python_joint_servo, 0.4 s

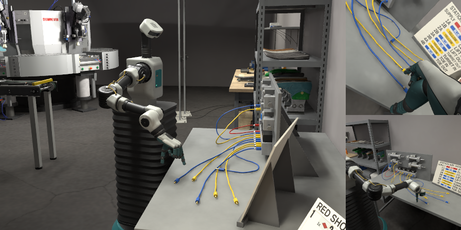R joints -7 77 86 87 -43 -22, 428 -597 72, 3 -6 -100, 98 19 1, 60, tips 15 -4 124, 15 97 126, 6 43 74, -10 40 66, -22 39 60. Torso joints 373. Base. Camera 1060 -2034 651, -39 89 -22, 92 40 -1
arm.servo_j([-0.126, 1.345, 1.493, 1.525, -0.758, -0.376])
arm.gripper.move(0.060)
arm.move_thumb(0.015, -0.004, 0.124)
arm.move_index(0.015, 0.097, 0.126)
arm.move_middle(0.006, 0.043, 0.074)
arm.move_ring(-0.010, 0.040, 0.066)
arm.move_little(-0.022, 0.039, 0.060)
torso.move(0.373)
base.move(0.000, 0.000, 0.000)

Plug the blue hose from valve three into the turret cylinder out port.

arm.servo_j([-0.040, 1.188, 1.571, 0.917, -0.865, -0.149])
arm.gripper.move(0.032)
arm.move_thumb(0.016, 0.017, 0.107)
arm.move_index(0.016, 0.080, 0.111)
arm.move_middle(0.006, 0.043, 0.075)
arm.move_ring(-0.010, 0.040, 0.065)
arm.move_little(-0.021, 0.039, 0.060)
